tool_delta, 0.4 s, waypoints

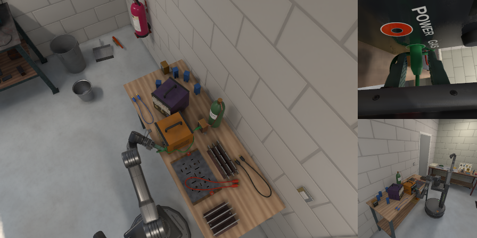R -151 1736 613, 91 16 -38, 9 -98 -19, 31. Base. Camera 1793, -2 90 44, 100 2 0

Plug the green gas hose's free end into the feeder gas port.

R501502478501501500501 B500500500
